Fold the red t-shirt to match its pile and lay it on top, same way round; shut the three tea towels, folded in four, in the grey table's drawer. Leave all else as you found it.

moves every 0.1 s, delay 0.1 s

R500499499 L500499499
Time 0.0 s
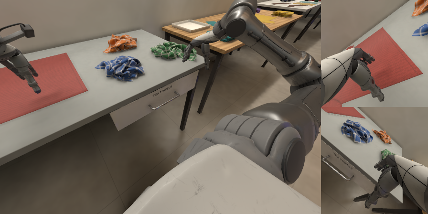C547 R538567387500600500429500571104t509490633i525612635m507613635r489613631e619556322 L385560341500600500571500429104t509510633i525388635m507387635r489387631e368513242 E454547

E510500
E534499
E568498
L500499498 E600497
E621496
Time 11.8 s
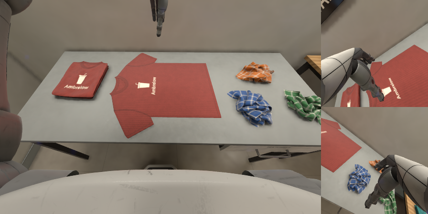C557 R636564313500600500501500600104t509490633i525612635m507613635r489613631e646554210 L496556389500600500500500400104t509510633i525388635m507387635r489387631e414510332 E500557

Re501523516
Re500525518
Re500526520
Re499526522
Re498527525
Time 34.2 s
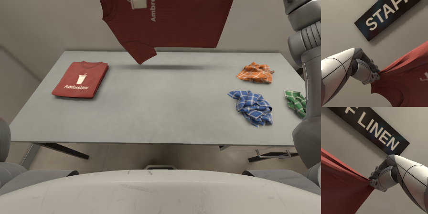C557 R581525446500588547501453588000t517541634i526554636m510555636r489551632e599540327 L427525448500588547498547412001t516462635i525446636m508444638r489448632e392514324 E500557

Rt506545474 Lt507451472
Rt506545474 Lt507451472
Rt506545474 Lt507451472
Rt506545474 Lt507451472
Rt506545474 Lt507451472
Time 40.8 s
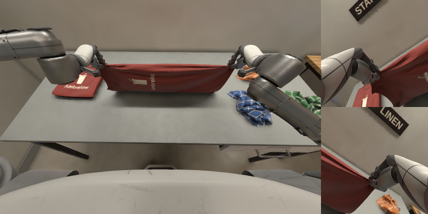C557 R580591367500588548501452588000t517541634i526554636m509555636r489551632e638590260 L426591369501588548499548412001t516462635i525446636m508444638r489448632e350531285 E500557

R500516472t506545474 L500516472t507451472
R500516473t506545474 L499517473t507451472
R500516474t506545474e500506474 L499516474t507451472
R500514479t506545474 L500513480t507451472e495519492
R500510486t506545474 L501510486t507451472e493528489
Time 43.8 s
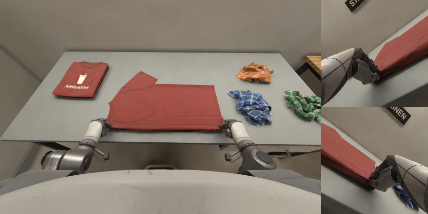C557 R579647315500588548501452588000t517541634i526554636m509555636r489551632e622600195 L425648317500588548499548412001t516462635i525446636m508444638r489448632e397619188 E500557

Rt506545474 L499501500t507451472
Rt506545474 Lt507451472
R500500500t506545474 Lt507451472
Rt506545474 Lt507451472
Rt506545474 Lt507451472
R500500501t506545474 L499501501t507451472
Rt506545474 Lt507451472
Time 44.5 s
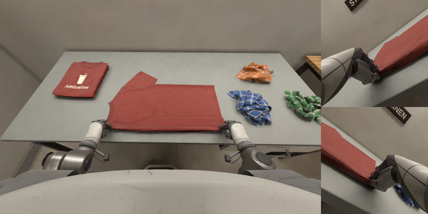C557 R579648314500588548501452588000t517541634i526554636m509555636r489551632e621601194 L425649317500588548499548412001t516462635i525446636m508444638r489448632e397619187 E500557

R500500501t506545474 L500500501t507451472
Rt506545474 Lt507451472
Rt506545474 Lt507451472
Rt506544475i491473486 Lt507451473i493526486
R500500498t504533484i494483492m497493495r500506501 L499500498t505463482i496516492m498510493r499494501
R500499496t500506496i499505499m498509499r500514501 L499499496t500490495i499494500m499490499r499481501
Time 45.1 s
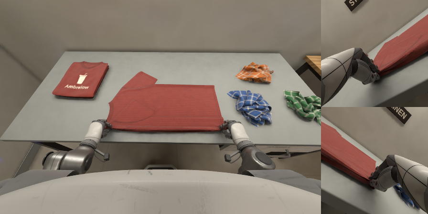C557 R580649314500588548501452588000t517541634i527553635m508556636r489553632e621601193 L425649317500588548499548412001t516462635i524445636m508444637r489447632e397619187 E500557

R500498494t497484500i499519501m500524501r500523500 L499499493t498513499i501478500m499476500r500476501
R500498491t496478500i499523500m499519499r500523499 L499498491t497521500i502478500m499482499r500478500
R500498490t496477501i498523498m499515499 L499497491t496522501i501481499m499486498r500488499
R500497490t499491500i498512499m499506499e500493492 L499497490t499509500i500493499m500495498
R500497491t500499500i499503500m500502500e500492492 L499498491
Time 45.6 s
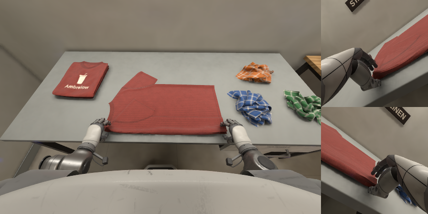C557 R580647310500588548501452588046t513519634i525581635m507581635r489580631e620598189 L424648312500588548499548412044t514480634i525419635m506420635r488419632e397615183 E500557

R500497491t500502500 L499497491t500499500i500501500
R501496490 L499497490
R501496490 L498497490
R502496492 L498496492499500500500
R502496496499500500500 L498495496
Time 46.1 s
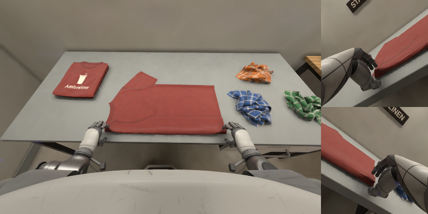C557 R580646305500588548501452588043t514521634i525580635m507580635r489581631e618595184 L424647308500588548499548412043t514479634i525420635m506419635r488419632e397612179 E500557

R502495498498500500500 L497495498499500500500
R502494499498500500500 L497495499498500500500
R503494499498500500500 L497494499498500500500
R503493499498500500500 L496493499498500500500
R503492499498500500500 L496492499498500500500
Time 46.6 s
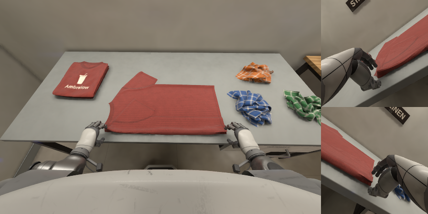C557 R582643304500590545501455590043t514521634i525580635m507580635r489581631e623590185 L422644306500589545498545411043t514479634i525420635m506419635r488419632e394610178 E500557

R503491500 L496491500498500500500
R504491500498500499500 L496492500498500500500
R505491500 L495491500498500500500e495500503
R505490500498500500500 L494490501498500500500e501503502
R505489500498500500500 L494491501e507506501
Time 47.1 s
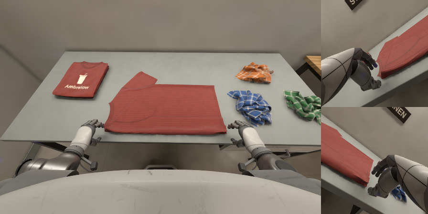C557 R584638304500591542501458591043t514521634i525580635m507580635r489581631e628583187 L420639306501591542498542409043t514479634i525420635m506419635r488419632e392609180 E500557

R505488500498500500500 L496494501499500500500e507505500
R505489500498500500500 Le503503500
R503492501 L500500500
hold
hold
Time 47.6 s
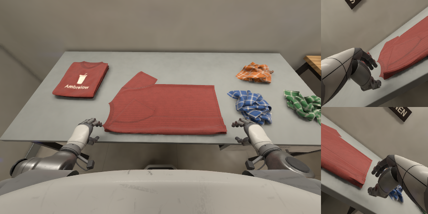C557 R586634304500592539501461592043t514521634i525580635m507580635r489581631e633577190 L419637306501591541498541409043t514479634i525420635m506419635r488419632e393610180 E500557

hold
R499498508499501499500t500503500i500497500m500497500r500497500 L500497507499501500500t500497500i500503500m500502500r500503500
R499496514498501499500t501505500i500495500m500495500r500495500 L500497509t500496500i500502500m500501500
R499497512i500495500r500495500 Lt501483497i499509499m500504500
Rt501504500i500496500m500496500r500496500 Lt500499500i500501500m500502500
R500499500t500503500m500499500r500498500 L500499499t500494499i500504499m500502500
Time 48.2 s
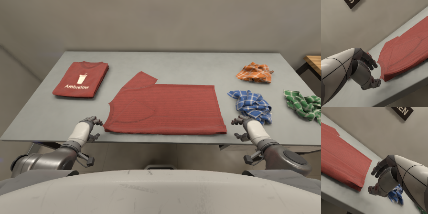C557 R586633307501593537501463593034t514525634i525575635m507575635r489576631e636577196 L419636308501592540498540408028t516469633i524426635m506422635r488422632e392612183 E500557

Rt501514497i499492498m500496499 Lt499507501i501497500
Rt500501500i501500500m500499500 Lt499505501
Ri500502501 Li500497501
R499500501i500504501m500501501
hold
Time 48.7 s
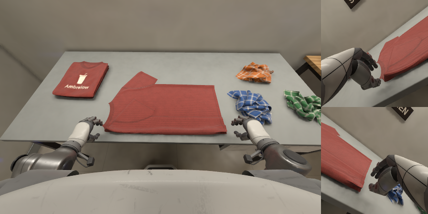C557 R586633308501593538501462593028t515529634i525573636m507573635r489574631e636578196 L419636308501592540498540408036t514475634i525423635m506423635r488422632e392612183 E500557

hold
hold
L500500500500500499500
L503499503501500496500
L507497507502499492500
L512494512503499486500
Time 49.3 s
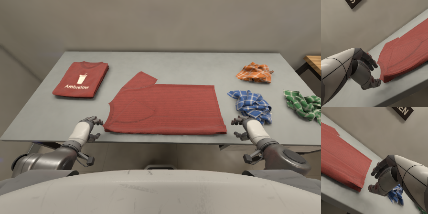C557 R586633308501593538501462593030t515528634i525574636m507573636r489574631e636578196 L421636310506591541501541409036t514475634i525423636m506423635r488422632e392613184 E500557

L516490516505499480500
L520485521506498474500e498510516
L522480525506497468500e497512521
L523473529506498462500e496513526
L521467532506498456500e496514530
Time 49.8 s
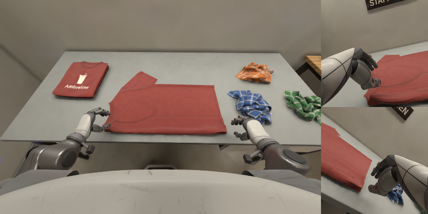C557 R586633308501593538501462593030t515528634i525574636m507573636r489574631e636578196 L433626322547572550526543413036t514475634i525423636m506423635r488422632e391619194 E500557

L516461535505497450500e495515533
L510455538504497445500e496515538
L502451540502497440500e496515542
L493450543500498435500e497514546
L485451546497501431500e497512551
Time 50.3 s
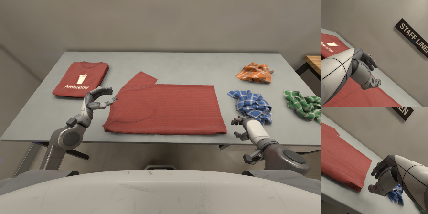C557 R586633308501593538501462593030t515528634i525574636m507573636r489574631e636578196 L439598342584496555555499416036t514475634i525423636m506423635r488422632e389627215 E500557

L479455550494503428500e498509555
L477463553491505426500e499507559
L479473555489508425500e501504561
L485484557486511426500e501500562
L492497561481513427500e498493563
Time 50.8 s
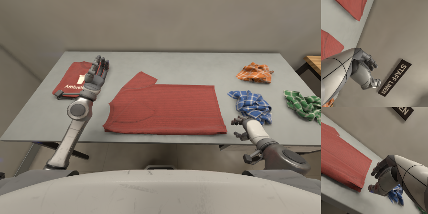C557 R586633308501593537501463593030t515528634i525574636m507573636r489574631e636578196 L427578371526422557494440420036t514475634i525423636m506423635r488422632e389630246 E500557

L503505561478515429500e491484564
R499499499 L514513560476514432500e490478564
L524519557473513436500e491473564
L532523551470511440500e492468562
L537526544468509443500e493464559
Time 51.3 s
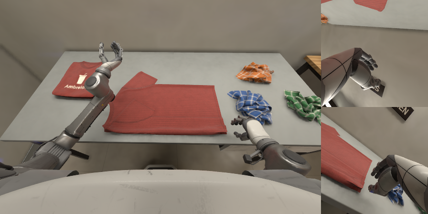C557 R586633307501593537501463593030t515528634i525574636m507573636r489574631e636578196 L433587404465466587415473455036t514475634i525423636m506423635r488422632e388620279 E500557

L540527536467505448500e494460556
L540526528466502452500e496458553
L537525520465498457500e496456548
L532523513466494461500e498454544
L526520507467490465500e499454539
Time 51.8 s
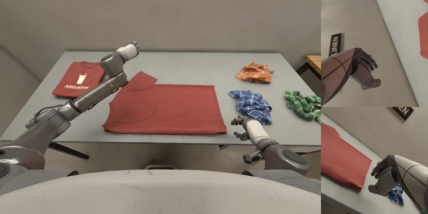C557 R586633307501593538501462593030t515528634i525574636m507573636r489574631e635578195 L453605418470550581415524453036t514475634i525423636m506423635r488422632e387600304 E500557

L519518503469486469500e500455535
L513515500471483474500e501456531
L507510499473481478500e502457526
L501507498476480481500e503460522
L497504497479479483500e502463518
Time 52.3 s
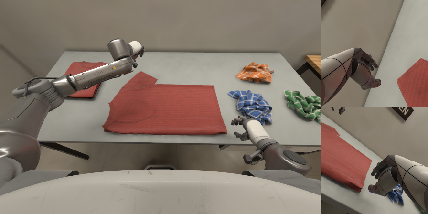C557 R586633307501593537501463593030t515528634i525574636m507573636r489574631e635578195 L460615417485592536449524417036t514475634i525423636m506423635r488422632e388579319 E500557

L494502496482478486500e502466515
L493499496485479489500e504470513
L492498497487481492500e504474510
L492497497490484493500e504478509
L493497497492486495500e503480507
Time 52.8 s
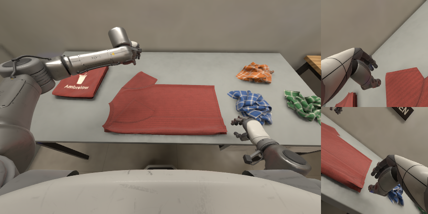C557 R586633307501593537501463593030t515528634i525574636m507573636r489574631e635578195 L457616415497600507486506401036t514475634i525423636m506423635r488422632e389564325 E500557

L493497497494489497500e503486505
L495497498496493498500e502491503
L497498499498496499500e502495502
hold
hold
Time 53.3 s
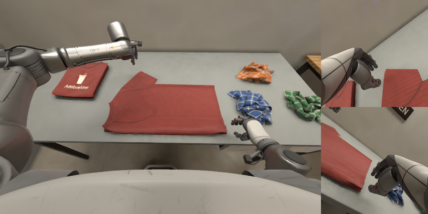C557 R586633307501593537501463593030t515528634i525574636m507573636r489574631e636577195 L455615414500600500499500400036t514475634i525423636m506423635r488422632e390559326 E500557

hold
hold
hold
L499498498
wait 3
R499501508499500500500e509499517 L500503500
R499503519497500500500e514502533 L500507501
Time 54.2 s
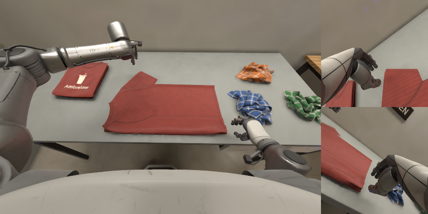C557 R586633307501593537501463593030t515528634i525574636m507573636r489574631e636577195 L455615414500600500499500400036t514475634i525423636m506423635r488422632e390559326 E500557

R499504531496500500500e515506547 L500513504
R498505539495499501500 L501516505
R497506542494499500500 L501516504
R497506543494500500500 L501515504
R497504542495500500500 L500515504
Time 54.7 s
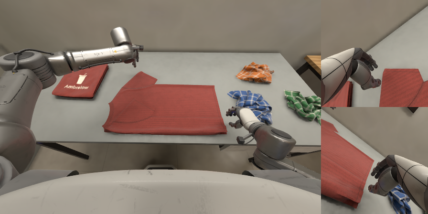C557 R585637326500596529501471596030t515528634i525574636m507573636r489574631e643582224 L456623416500600499499499400036t514475634i525423636m506423635r488422632e393563327 E500557

R497504542495500500500 L501516504
R498505542494500500500e499505551 L501516504
R498505543494500500500e497504550 L500516505
R498505543495500500500e493506547 L501517505
R497506543495500500500e490507545 L501516504501500499500
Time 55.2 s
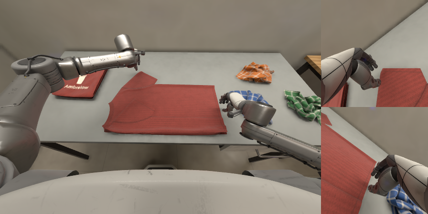C557 R584641349500598518501482598030t515528634i525574636m507573636r489574631e641586250 L457632419500600499498499400036t514475634i525423636m506423635r488422632e397569327 E500557

R497506543495500500500e488506545 L501516504
R497505542495500500500 L500516504
R497505542495500500500 L500516504
R498505543495500500500 L501516504
R498505543495500500500 L501516505
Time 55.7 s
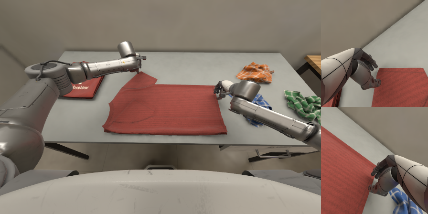C557 R584645369500600509501491600030t515528634i525574636m507573636r489574631e636588268 L458640421500600500498500400036t514475634i525423636m506423635r488422632e401573327 E500557

R497505541496500500500 L501515504
R497504533497500500500 L500512503
R498502524498500500500 L500509501
R499500511499500499500 L500504500
R499499502
